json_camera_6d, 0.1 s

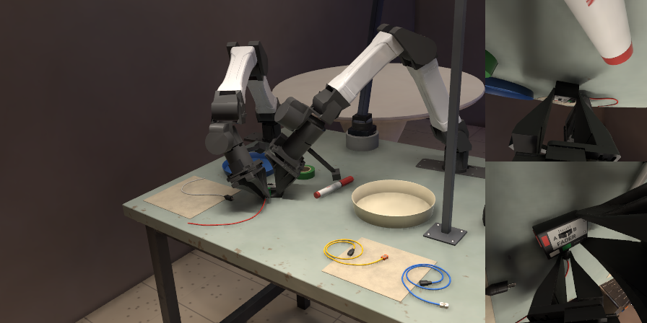R 58 86 1348, 46 89 1, 83 -43 -37, 13. L 103 65 1373, -59 68 43, -22 38 -90, 39. Camera 613, -9 -92 -38
{"right": {"position": [0.058, 0.086, 1.348], "rotation": [0.321, -0.175, 0.931, 0.827, -0.427, -0.366], "gripper": 0.013}, "left": {"position": [0.103, 0.065, 1.373], "rotation": [0.780, 0.622, 0.075, -0.219, 0.383, -0.898], "gripper": 0.039}}

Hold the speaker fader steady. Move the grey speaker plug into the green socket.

{"right": {"position": [0.058, 0.085, 1.350], "rotation": [0.325, -0.165, 0.931, 0.828, -0.426, -0.364], "gripper": 0.003}, "left": {"position": [0.103, 0.065, 1.373], "rotation": [0.780, 0.621, 0.075, -0.217, 0.382, -0.898], "gripper": 0.029}}
